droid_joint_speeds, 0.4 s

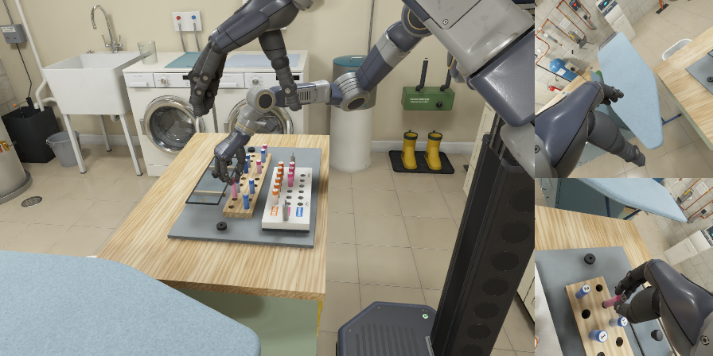R joints 26 42 -62 71 42 -57 -10, 576 -60 101, 0 0 -100, 77 64 0, 8, tips 15 35 124, 24 58 125, 6 60 125, -10 41 61, -21 40 55. L joints 81 90 -48 106 87 -96 23, 420 362 471, 0 0 -100, -100 0 0, 96, tips 15 12 123, 21 -106 124, 4 -106 125, -13 -107 122, -28 -104 102. Torso joints 685. Base. Camera 321 816 627, 15 -85 -50, -99 -15 -5

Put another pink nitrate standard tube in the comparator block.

[0.23, 0.05, 0.02, 0.58, 0.13, -0.50, -0.04, 1.00, 0.000, 0.000, 0.000, 0.000, 0.000, 0.000, 0.000, 0.000, 0.000, 0.000, 0.002, -0.010, -0.002, 0.001, -0.007, 0.00, 0.00, 0.00, 0.00, 0.00, 0.00, 0.00, 0.00, 0.000, 0.000, 0.000, 0.000, 0.000, 0.000, 0.000, 0.000, 0.000, 0.000, 0.000, 0.000, 0.000, 0.000, 0.000, 0.000, 0.000, 0.000, 0.000]
